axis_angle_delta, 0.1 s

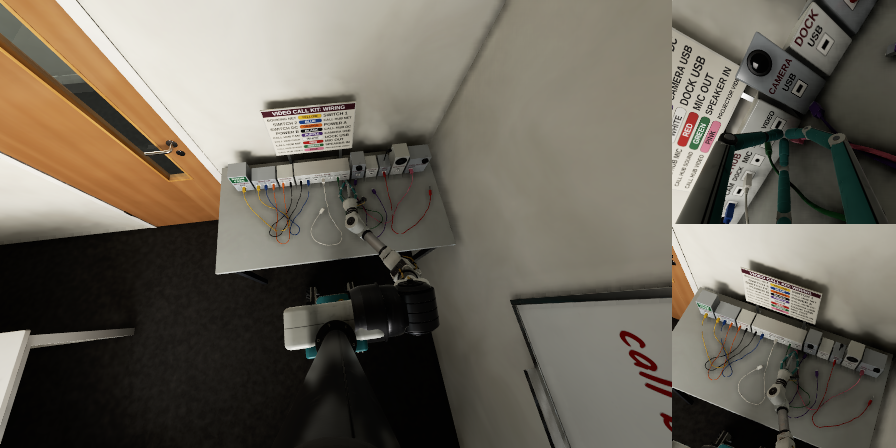R 721 -156 39, 97 0 -24, -24 1 -97, 4, tips 0 -8 200, 7 4 199, -7 4 199. Base. Camera 31 -14 1203, 36 -4 -93, -13 -99 0

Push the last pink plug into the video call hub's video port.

position: 0.1 0.0 0.0; gripper: 0.5; thumb: 0.0 -0.1 0.0; index: 0.0 0.0 0.0; middle: 0.0 0.0 0.0
base: 0.0 0.0 0.0
